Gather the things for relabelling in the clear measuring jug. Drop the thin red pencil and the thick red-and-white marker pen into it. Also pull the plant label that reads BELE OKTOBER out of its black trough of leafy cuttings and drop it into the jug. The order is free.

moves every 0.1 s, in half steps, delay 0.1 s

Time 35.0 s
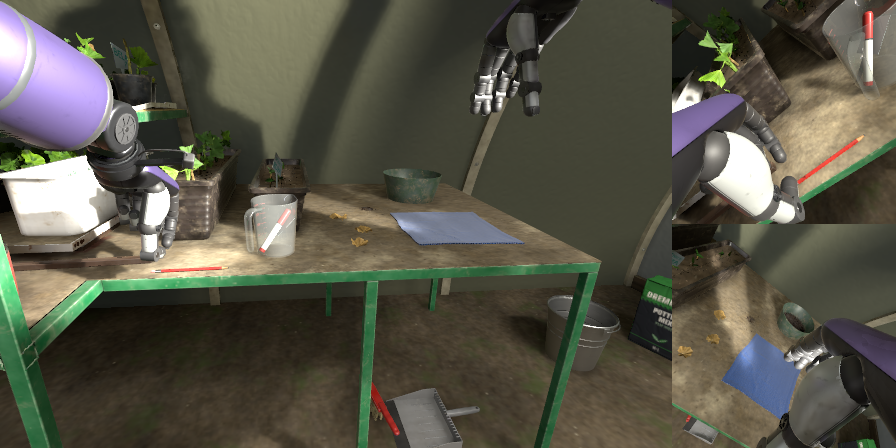C518 R590497455500600500487500599168t526482716i537682718m507683719r478684713l451681680e690479367 L402581439494600503516504401013t530446696i530389698m511424630r483430615l463432604e416462287

L501496496499498502500
hold
L501502498t499497500i500504500
L503518497t499495500i500505500
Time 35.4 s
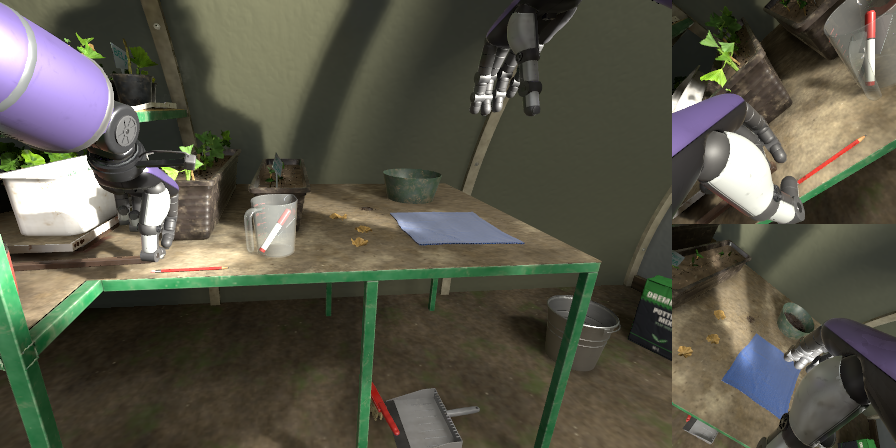C518 R590497455500600500487500599168t526482716i537682718m507683719r478684713l451681680e690479367 L401581439493600503516504401013t530446696i530389698m511424630r483430615l463432604e416462288

L505538497499498497500t500496500i501505500
L503548497t500497500i500505500
L501544498i500504500e543528548
L499534496t500498500
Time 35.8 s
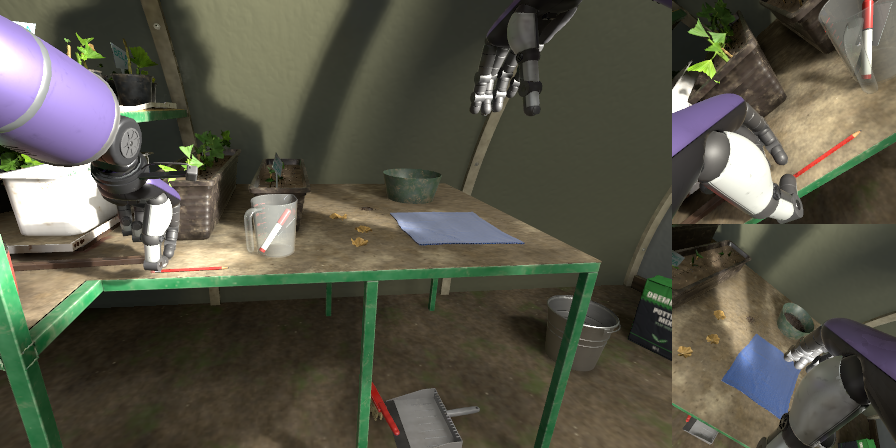C518 R590497455500600500487500599168t526482716i537682718m507683719r478684713l451681680e690479366 L402590439496600502517502401005t529441696i530395699m511424629r483430615l463432604e420466292

L499520496t500501499i500502499
L502510494t501497498i501506498m500500497r500500497l501499497
Lt501493497i502508497m500501494r500500495l501499495
L503508492t501492498i502509497m499501494r500500495l502499495
